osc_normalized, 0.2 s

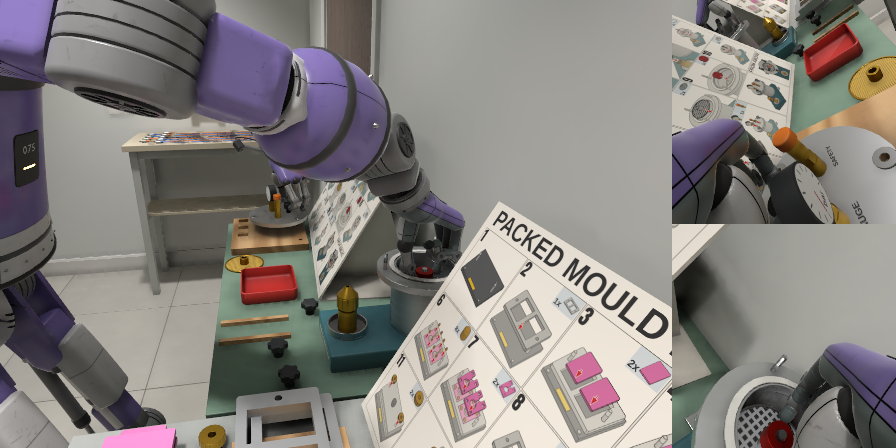R 604 -28 119, 0 0 -100, 85 53 0, 21, tips 15 22 124, 15 72 125, 6 43 74, -10 40 66. L 364 417 56, 11 3 -99, -51 86 -4, 5, tips 16 -33 107, 19 -62 109, 6 -44 63, -13 -55 121. Base. Camera 474 -617 423, 0 93 -37, 100 0 0

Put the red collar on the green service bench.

[0.003, 0.000, -0.002, 0.000, 0.000, 0.000, 0.63, 0.002, 0.024, 0.000, 0.001, -0.016, 0.000, 0.000, 0.000, 0.000, 0.000, 0.000, 0.000, 0.000, 0.000, 0.000, 0.000, 0.000, 0.000, 1.00, 0.000, 0.000, 0.000, 0.000, 0.000, 0.000, 0.000, 0.000, 0.000, 0.000, 0.000, 0.000, 0.000, 0.000, 0.000]
